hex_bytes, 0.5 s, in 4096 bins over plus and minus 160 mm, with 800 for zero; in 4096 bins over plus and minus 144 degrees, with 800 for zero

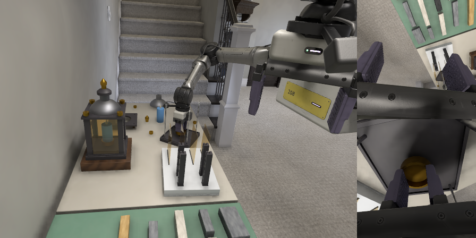R 49 543 1034, 0 100 0, 42 0 91, 30. L 170 121 301, 0 100 0, -91 0 42, 94. Base. Camera 603, 3 43 90, 100 -7 0

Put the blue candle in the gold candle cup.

810806341800800800509800800800800800800000800800800
